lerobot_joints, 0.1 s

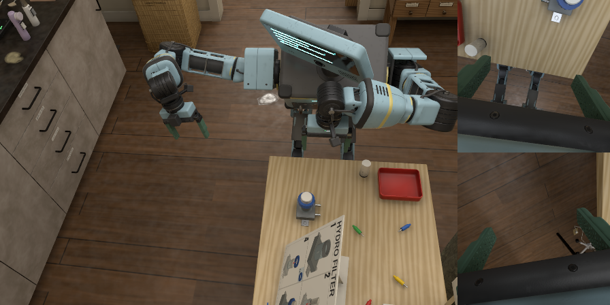R joints 79 102 -14 112 121 -98 32, 379 -453 171, 16 27 -95, 12 95 29, 110. L joints 155 10 -81 90 119 -103 86, 432 -13 215, 0 0 -100, 0 -100 0, 110. Torso joints 241. Base. Camera 1196 -64 1235, -57 -19 -80, -16 98 -12
{"right_j1.pos": 79.4, "right_j2.pos": 101.7, "right_j3.pos": -14.4, "right_j4.pos": 112.1, "right_j5.pos": 121.3, "right_j6.pos": -98.0, "right_j7.pos": 31.6, "right_grip.pos": 100, "left_j1.pos": 155.2, "left_j2.pos": 9.9, "left_j3.pos": -80.6, "left_j4.pos": 89.9, "left_j5.pos": 118.6, "left_j6.pos": -103.0, "left_j7.pos": 85.7, "left_grip.pos": 100, "t1.pos": 241.0, "forward.pos": 0.0, "left.pos": 0.0, "turn_left.pos": 0.0}

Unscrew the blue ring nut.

{"right_j1.pos": 85.9, "right_j2.pos": 93.5, "right_j3.pos": -18.9, "right_j4.pos": 112.6, "right_j5.pos": 118.0, "right_j6.pos": -98.0, "right_j7.pos": 36.1, "right_grip.pos": 100, "left_j1.pos": 155.2, "left_j2.pos": 9.9, "left_j3.pos": -80.5, "left_j4.pos": 89.8, "left_j5.pos": 118.6, "left_j6.pos": -103.1, "left_j7.pos": 85.7, "left_grip.pos": 100, "t1.pos": 240.6, "forward.pos": -0.2, "left.pos": 0.2, "turn_left.pos": 0.0}
